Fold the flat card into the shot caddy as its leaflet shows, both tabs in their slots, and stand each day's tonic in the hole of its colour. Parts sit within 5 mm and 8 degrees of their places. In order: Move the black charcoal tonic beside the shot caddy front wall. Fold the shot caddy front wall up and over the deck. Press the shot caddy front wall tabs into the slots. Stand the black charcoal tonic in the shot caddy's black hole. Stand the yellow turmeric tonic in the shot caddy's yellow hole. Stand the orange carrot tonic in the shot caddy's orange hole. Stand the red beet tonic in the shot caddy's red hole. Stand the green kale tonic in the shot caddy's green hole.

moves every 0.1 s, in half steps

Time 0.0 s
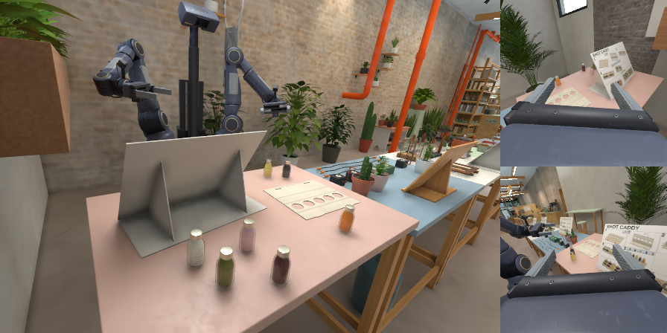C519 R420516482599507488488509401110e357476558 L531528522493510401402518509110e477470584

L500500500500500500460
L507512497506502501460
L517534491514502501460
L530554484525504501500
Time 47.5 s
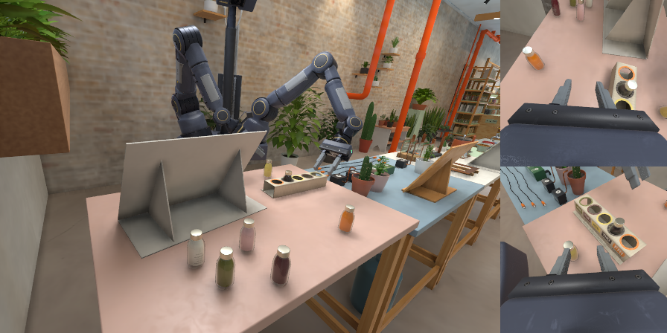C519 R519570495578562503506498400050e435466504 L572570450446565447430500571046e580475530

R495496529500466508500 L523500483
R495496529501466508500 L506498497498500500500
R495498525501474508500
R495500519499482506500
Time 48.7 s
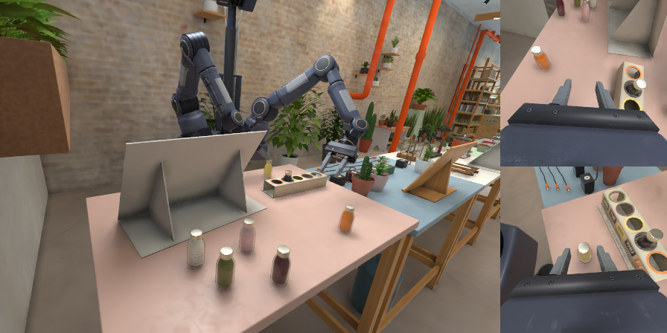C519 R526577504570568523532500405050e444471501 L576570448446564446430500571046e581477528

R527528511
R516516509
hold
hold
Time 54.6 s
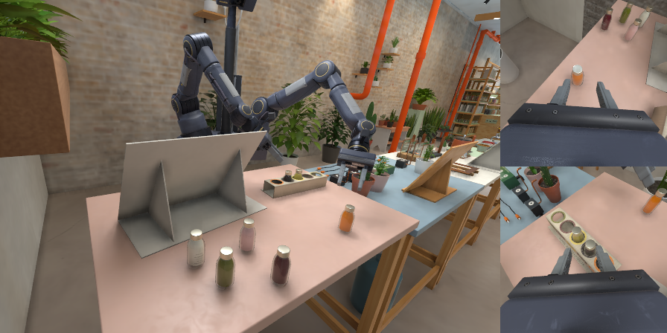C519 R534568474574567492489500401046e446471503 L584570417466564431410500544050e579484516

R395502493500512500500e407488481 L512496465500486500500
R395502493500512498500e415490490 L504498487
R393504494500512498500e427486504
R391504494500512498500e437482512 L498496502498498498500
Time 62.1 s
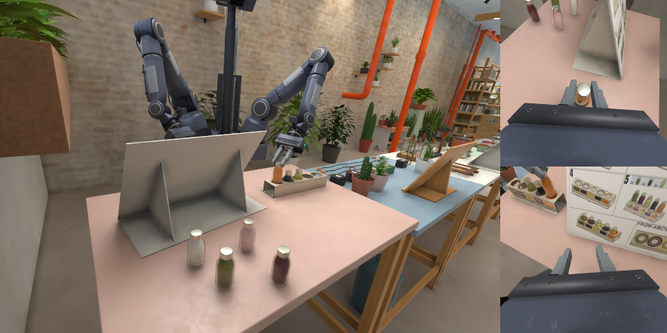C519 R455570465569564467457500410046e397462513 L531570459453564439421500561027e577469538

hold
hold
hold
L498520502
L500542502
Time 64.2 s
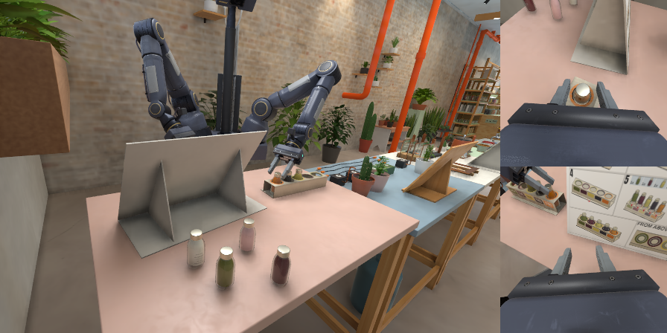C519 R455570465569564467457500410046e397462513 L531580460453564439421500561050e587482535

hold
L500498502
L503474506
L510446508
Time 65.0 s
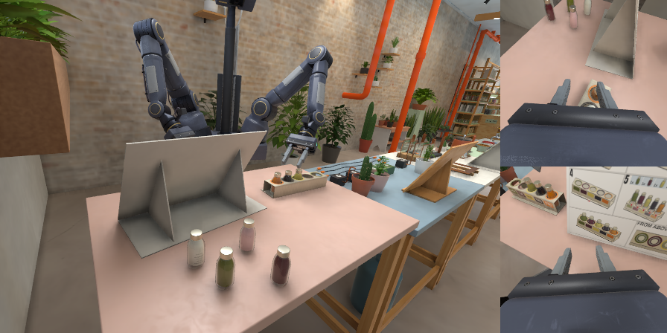C519 R455570465569564467457500410046e397462513 L546568456458564436417500556050e576467540

L603500454498484502500
L601502454498484500500
L603502454500482498500
L601500454500484500500
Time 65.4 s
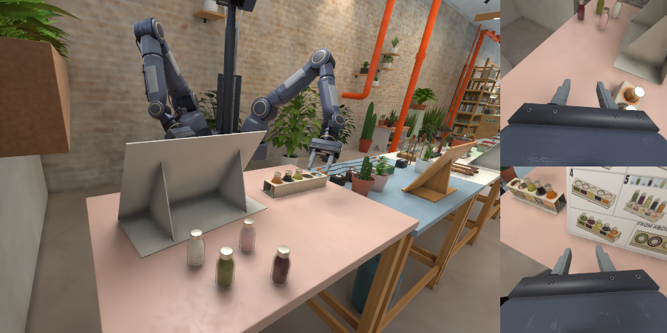C519 R455570465569564467457500410046e397462513 L568569446465564432411500545050e578470536

L603500454498484500500
L603502454498484498500
L601502454500482498500
L599500455500482500500
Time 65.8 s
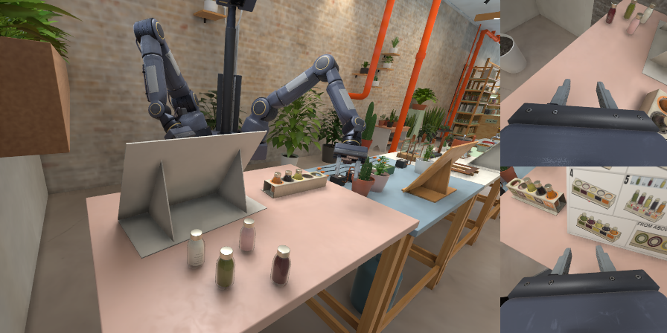C519 R455570465569564467457500410046e397462513 L591569436473564428406500535050e581477530

L603500454498484500500
L604500456498484500500
L600500457500484498500
L594500458500484498500
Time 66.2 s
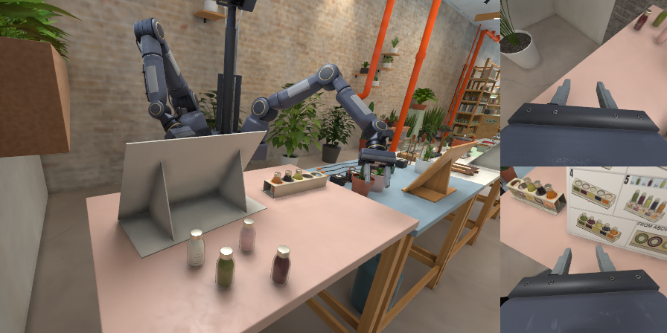C519 R455570465569564467457500410046e397462513 L613570426482564425403500524050e584486522

L571498468498488498500
L547498481498492500500
L523498492500494500500
hold
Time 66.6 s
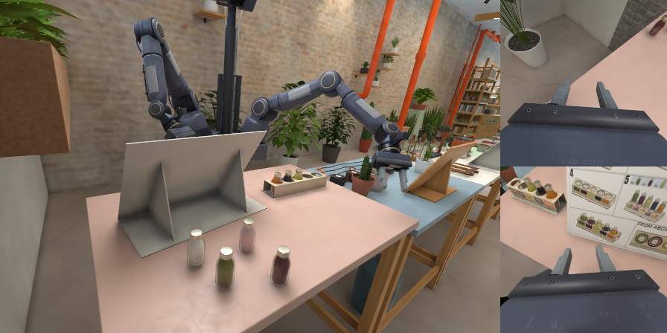C519 R455570465569564467457500410046e397462513 L622570422486564424402500518050e586493517

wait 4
L498496502
hold
hold
hold
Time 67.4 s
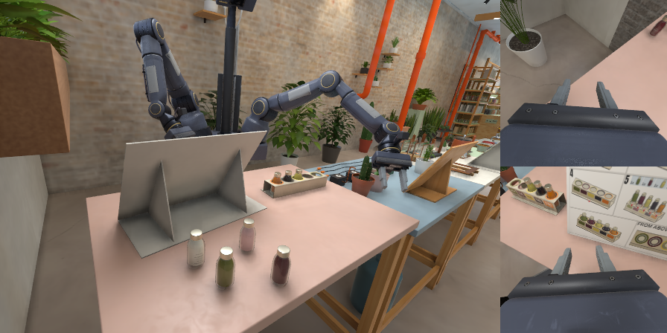C519 R455570465569564467457500410046e397462513 L622570422486563424402500518050e586492517

B503497493
B508491479
B514484463
R494500499500500500500 B520478449
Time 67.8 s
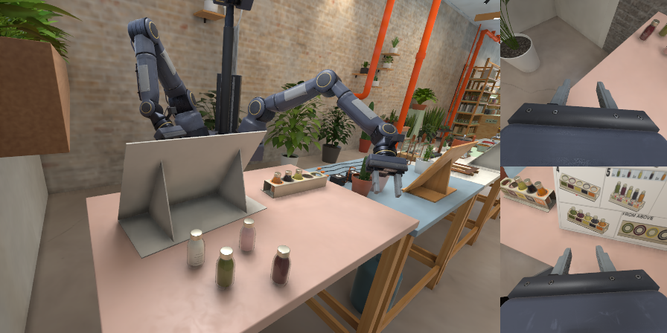C519 R445570464567564463452500412046e389462514 L609570410481563425403500524050e579492507

L494496501 B523474440
B525471434
B525471434
B523473438
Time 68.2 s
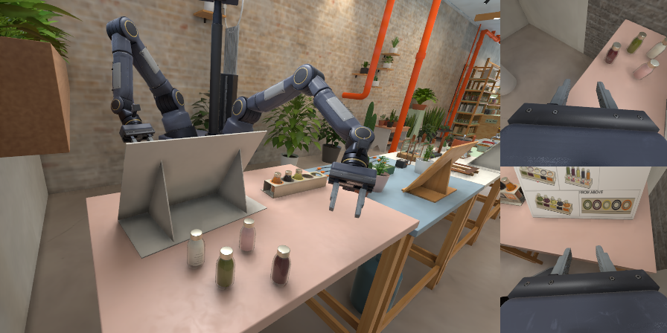C519 R408570460558564450434500425046e367461521 L556570373466564431410500544050e552492478

B520477447
B515483460
B510489475
hold
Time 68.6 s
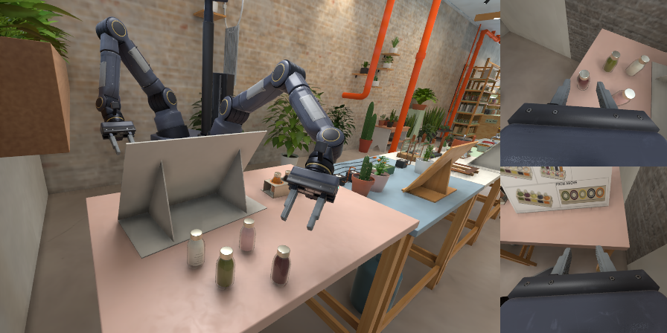C519 R390570462552564444427500432046e354461528 L528570360459564435415500553050e531492462

hold
hold
R498500500
hold
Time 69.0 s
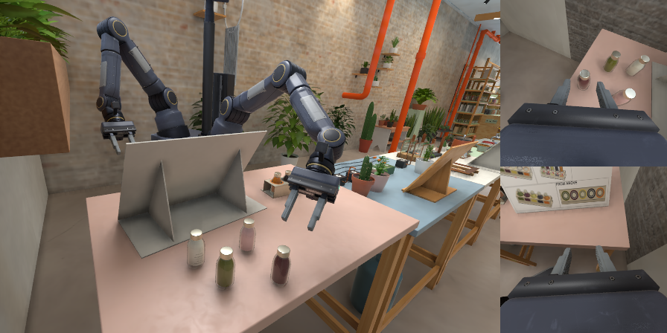C519 R390570462552564444427500432046e354461528 L529570360459563435415500553050e531492462

hold
hold
L488512488
L476526472
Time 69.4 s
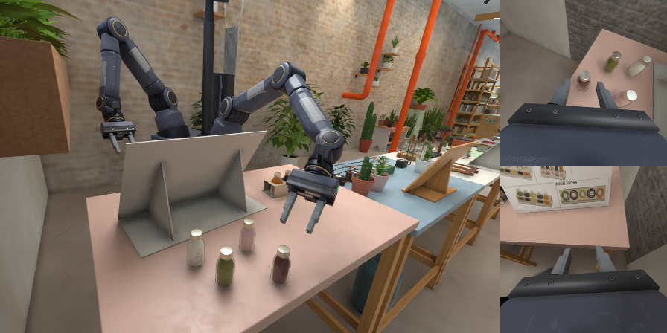C519 R390570462552564444427500432046e354461528 L528572358459563435415500553050e531494461

L471536463
L473534464
L474530468
L477524474
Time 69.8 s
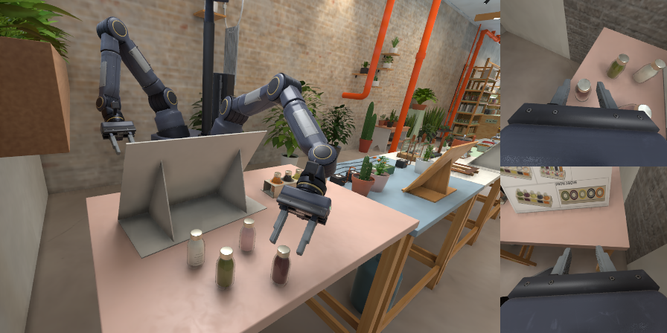C519 R390570462552564444427500432046e354461528 L522580350459564435415500553050e527503454

L485514485
hold
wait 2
L498498502500500500466
hold
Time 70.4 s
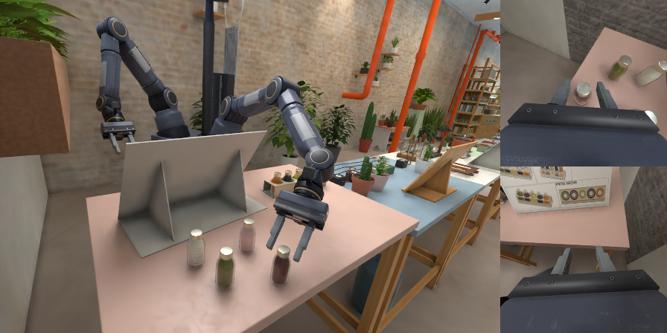C519 R390570462552564444427500432046e354461528 L521581348459564435415500553050e526505452

hold
hold
hold
hold
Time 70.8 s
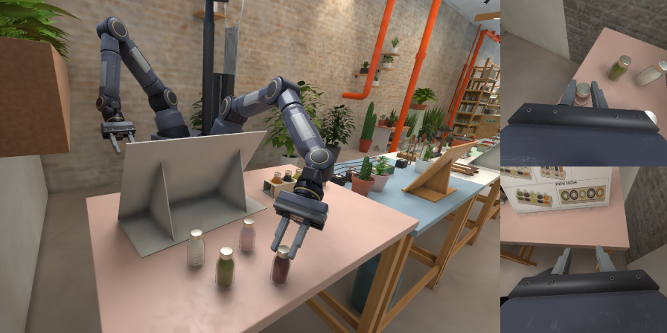C519 R390570462552564444427500432046e354461528 L521581348459564435415500553027e526505452

hold
hold
L501492504
L501466504
L501438506
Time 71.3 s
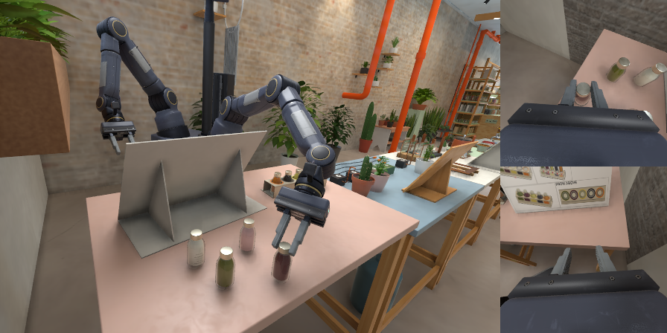C519 R390570462552564444427500432046e354461528 L521579348459564435415500553027e526504453

L507422525500496500500
L516428550500494500500
L526446574498490500500
L532472592500488500500
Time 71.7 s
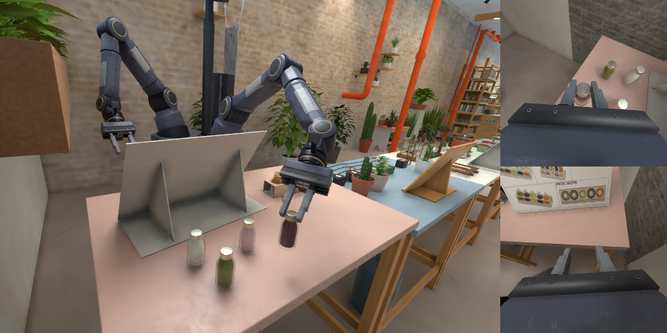C519 R390570462552564444427500432046e354461528 L525565358462563433413500549027e528488462

L533484598500486500500
L533484600500488500500
L533486598500488500500
L535486601500486500500
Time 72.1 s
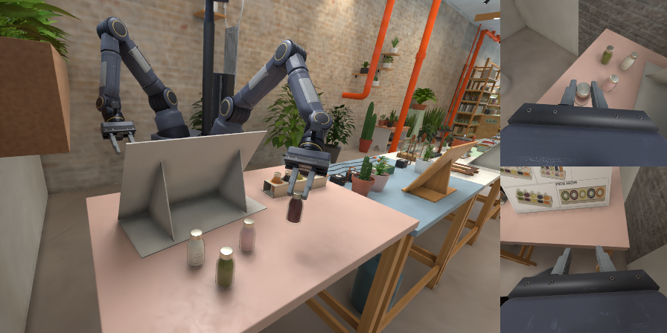C519 R390570462552564444427500432046e354461528 L532562378469563429408500540027e532475478

L535486599500486500500
L535486597500488500500
L535486599500488500500
L533486600500488500500
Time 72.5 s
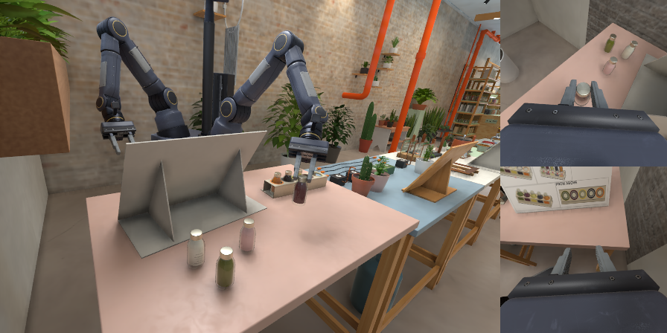C519 R390570462552564444427500432046e354461528 L540560400477563426405500530027e532465492

L533486600500486500500
L535486597500486502500
L535486597500488502500
L537486597500488500500
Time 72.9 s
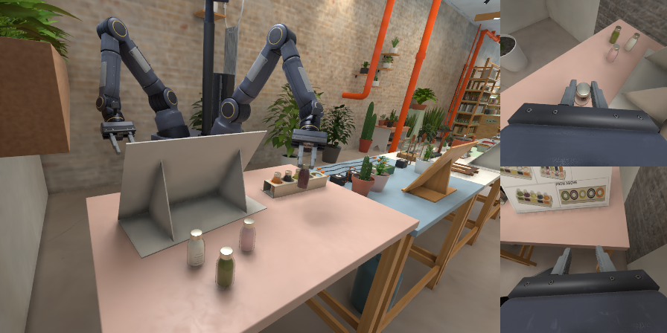C519 R390570462552564444427500432046e354461528 L548557424485563424402500519027e526458503

L537486599500486500500
L535486599500486500500
L535486601500486500500
L537486597500488500500
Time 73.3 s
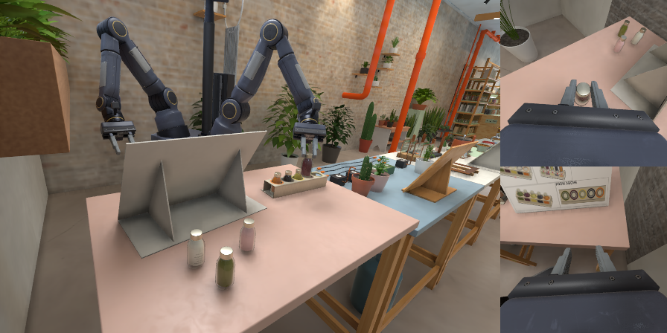C519 R390570462552564444427500432046e354462528 L555554445494564423400500508027e519453509

L537486599498488500500
L537488599498486500500
L537488601500486500500
L535488597500486500500
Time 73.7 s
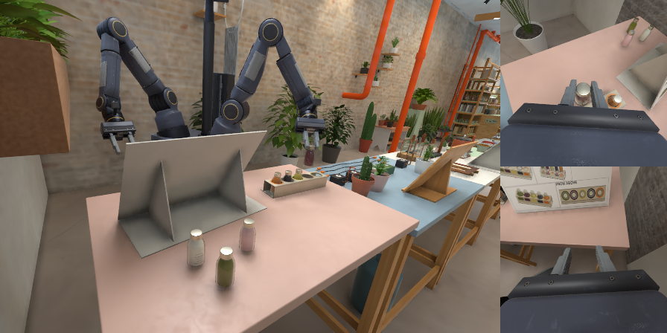C519 R390570462552564444427500432046e354462528 L563551466501563422400500498027e516451511

L534498595500486500500
L530512586500488500500
L521534557500492500500
L512554530e556528504
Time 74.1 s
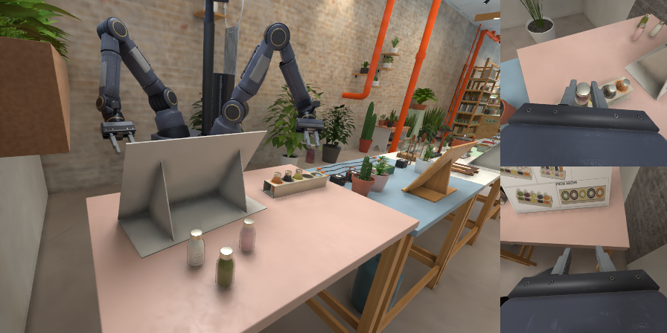C519 R390570462552564444427500432046e354462528 L568556481507563423400500491027e522454510

L504560509
L501550504
L496526501
L498508502
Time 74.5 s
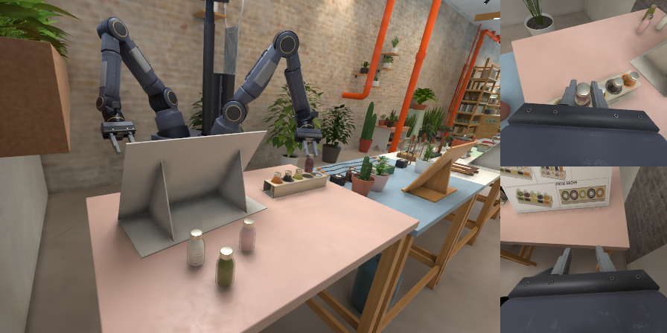C519 R390570462552564444427500432046e354462528 L569565482507563423400500491027e531459511

L498498502
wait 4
L500498500
hold
hold
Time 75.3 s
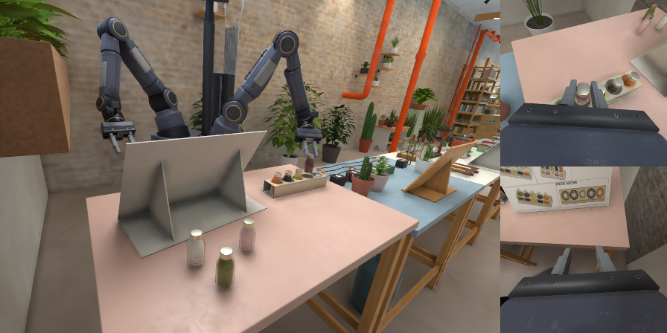C519 R390570462552564444427500432046e354462528 L569565481507563423400500491027e531459511

hold
L499506504
L499514504
L501516504
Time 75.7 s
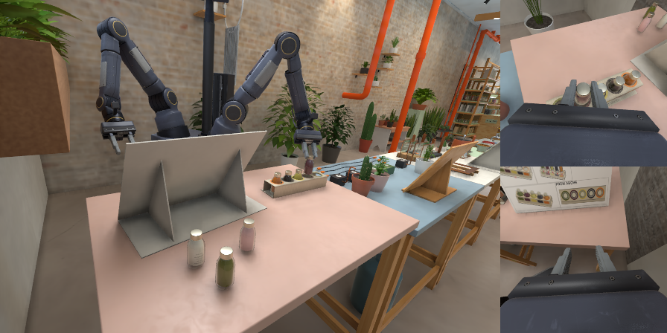C519 R390570462552564444427500432046e354462528 L569567482507563423400500491027e533460511

L500512502
L498510502
L498508502
hold
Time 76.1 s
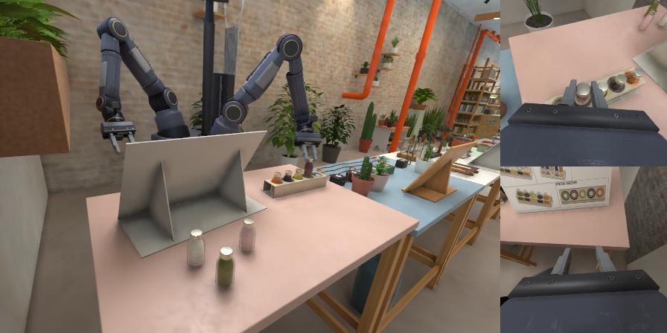C519 R390570462552564444427500432046e354462528 L569570482507563423400500491027e535462511

hold
hold
L498520502
L498542502
L500550500
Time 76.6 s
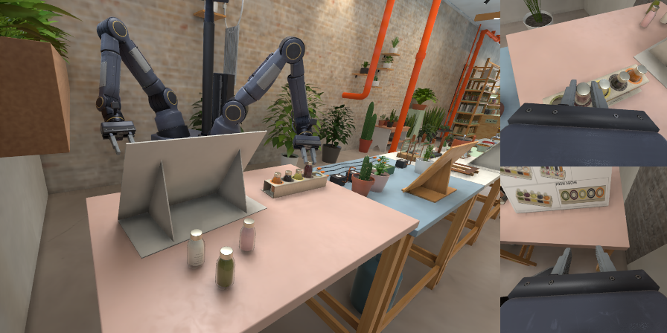C519 R390570462552564444427500432046e354462528 L569574482507563423400500491027e539465511

L500544502
L498526502
hold
hold
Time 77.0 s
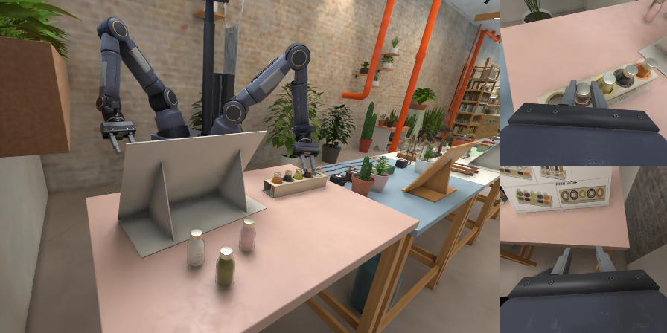C519 R390570462552564444427500432046e354462528 L569580481507563422400500491027e544470511

hold
L499500504500500500519
hold
hold
hold
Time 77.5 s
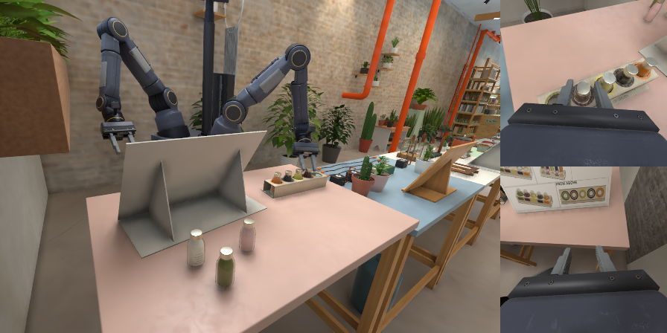C519 R390570462552564444427500432046e354462528 L569581482507563422400500491046e544470511

hold
hold
L499482504
L498452511
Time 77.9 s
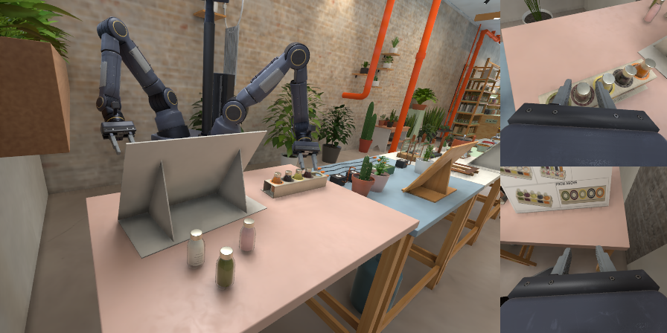C519 R390570462552564444427500432046e354462528 L569578482507563423400500491046e543469511

L495438495500504500500
L489442461500512500500
L486464427500518500500
L485486407500522500500
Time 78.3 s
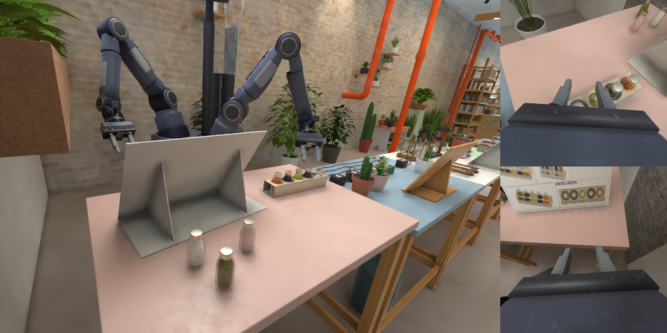C519 R390570462552564444427500432046e354462528 L566568471500563422400500500046e533461509

L484498395500524500500
L484500395500522500500
L482500393500522500500
L482502393500522500500
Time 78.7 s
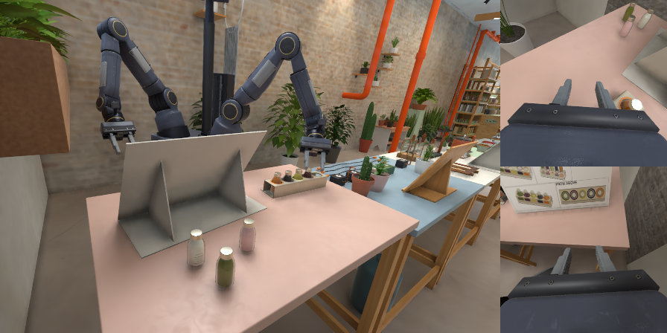C519 R390570462552564444427500432046e354462528 L563569448486563424402500517046e534463504

L484502393498524500500e520522474
L484500393498524500500e523526471
L482500395500522500500
L479500398500522498500
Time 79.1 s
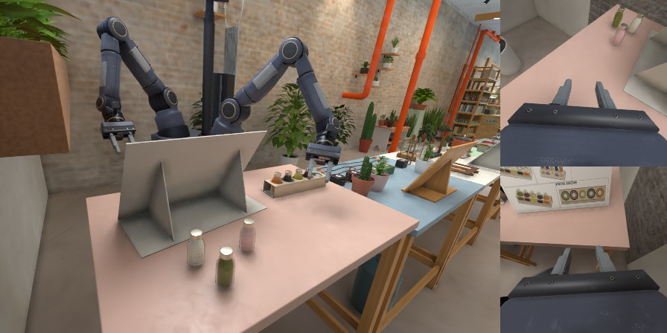C519 R390570462552564444427500432046e354461527 L560570425473563428406499535046e538468497

L471500400498522498500
L461498403498518500500
L448498408500514500500
L437498414
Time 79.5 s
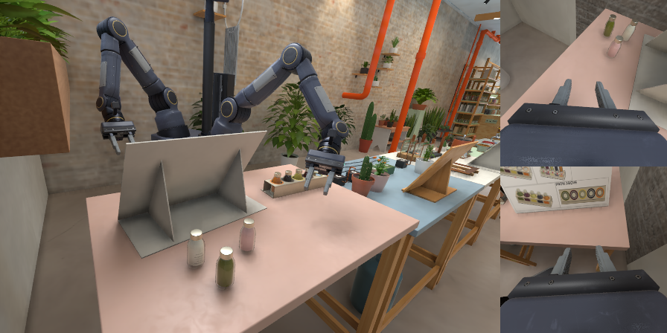C519 R390570462552564444427500432046e354461527 L552570406464563431411500546046e539475487

L429498424
L422496429
L418496432
L418496434
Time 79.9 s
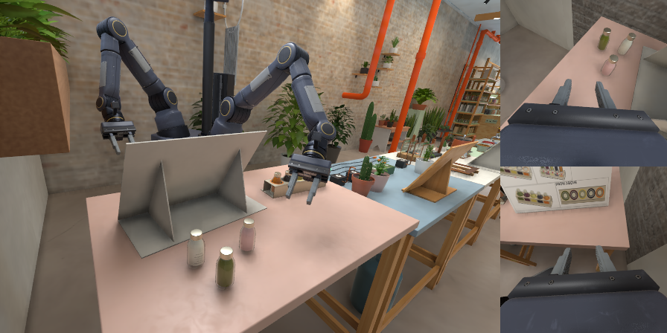C519 R390570462552564444427500432046e354461528 L534570387464563431411500546046e535476479

L418498432
L416498432
L420496434
L418496432
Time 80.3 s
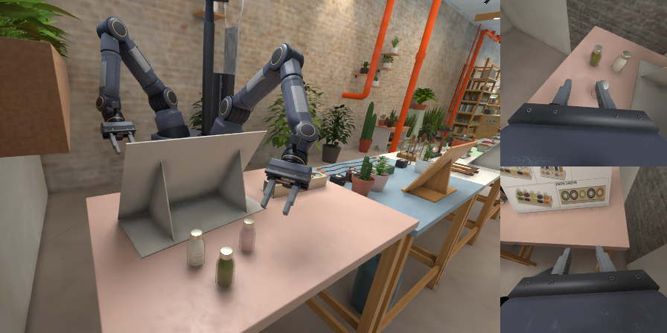C519 R390570462552564444427500432046e354461528 L516570371464563431411500546046e529479470

L418498432
L420498434
L435496447
L453496464
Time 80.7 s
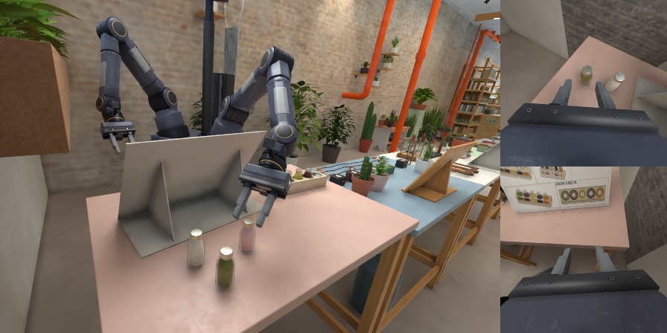C519 R390570462552564444427500432046e354461528 L501570358464563431411500546046e520483460

L472496479
hold
hold
hold
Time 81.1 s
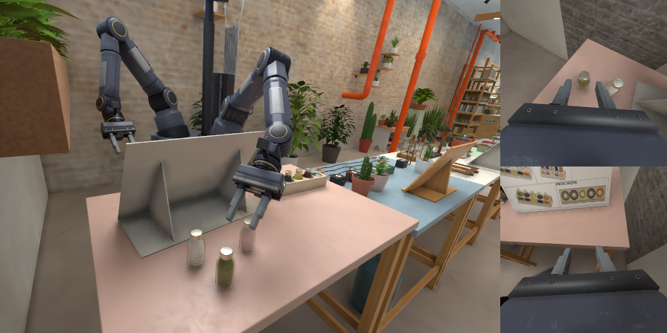C519 R390570462552564444427500432046e354461528 L499570356464563431411500546046e517484458

hold
L490514488
L482528471
L476536462
